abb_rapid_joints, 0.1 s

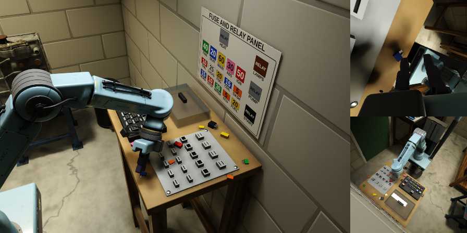R joints -3 37 1 84 -60 112 15, 542 -44 886, -46 -43 -78, -49 -61 63, 25. Torso joints 353. Base. Camera 425 -567 1509, 31 71 -63, 92 -40 0
MoveAbsJ [-3.5,36.8,0.7,83.8,-60.3,111.8,14.8], vmax, fine, tool0;
g_MoveTo 24.7;
Set_torso [353.3];
Set_base [0.0,0.0,0.0];

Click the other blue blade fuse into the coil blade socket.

MoveAbsJ [-4.0,37.7,2.1,83.8,-65.7,116.0,-6.5], vmax, fine, tool0;
Set_base [0.2,0.0,0.0];
